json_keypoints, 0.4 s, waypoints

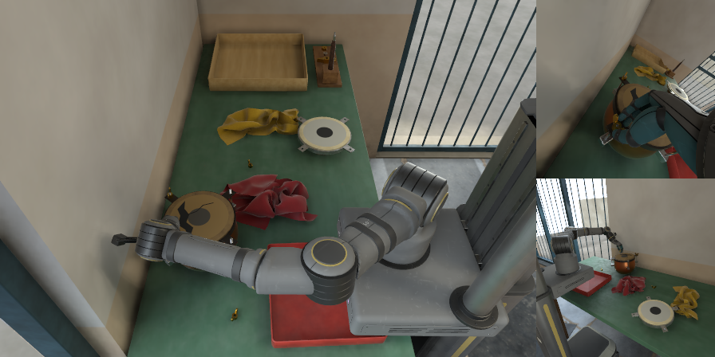R 590 -7 164, 27 -6 -96, -21 -98 0, 15, tips 12 25 104, 18 53 106, 4 53 105. Base. Camera 338 525 945, 1 -69 -73, -100 -1 0
{"arm": {"points": [558.2, -0.2, 279.0, 594.0, 10.4, 163.6, 586.6, -24.2, 163.5], "thumb": [12.1, 25.2, 104.4], "index": [17.6, 53.2, 105.6], "middle": [3.9, 53.1, 105.5]}, "base": [0.0, 0.0, 0.000]}

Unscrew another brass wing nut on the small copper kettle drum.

{"arm": {"points": [564.5, -10.7, 279.8, 590.2, 9.4, 163.0, 593.5, -25.4, 163.0], "thumb": [11.8, 25.4, 104.2], "middle": [3.9, 52.7, 105.6]}, "base": [0.1, 0.0, 0.000]}
